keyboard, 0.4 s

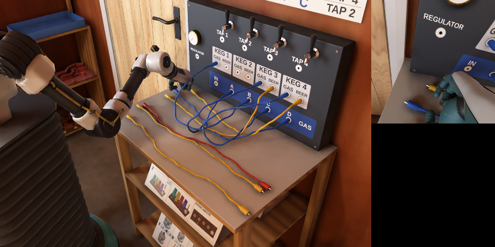R -53 712 1252, -13 94 31, 92 0 39, 14, tips 17 27 107, 17 68 108, 6 44 74, -10 41 66, -22 40 60. Base. Camera 754, -2 58 81, 100 4 0

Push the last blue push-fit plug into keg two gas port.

> a8 f36 w28 i7 q6 j3
